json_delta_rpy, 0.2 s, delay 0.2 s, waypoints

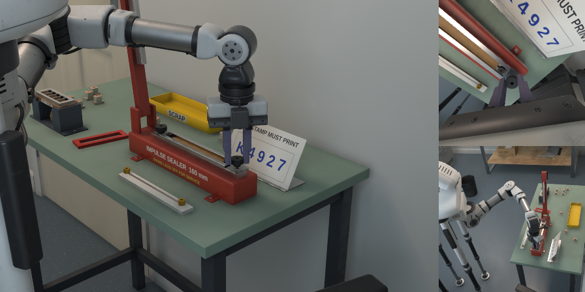R 654 -245 88, 0 -1 -100, 51 -86 1, 24. Base. Camera -392 -667 609, 84 37 -40, 40 -92 -1

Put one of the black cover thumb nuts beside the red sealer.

{"arm": {"position": {"x": -1.3, "y": -0.3, "z": 14.0}, "rotation": {"roll": 0.2, "pitch": 0.0, "yaw": -1.1}, "grip": 0.19}, "base": {"forward": 0.1, "left": 0.1, "turn_left": 0.0}}
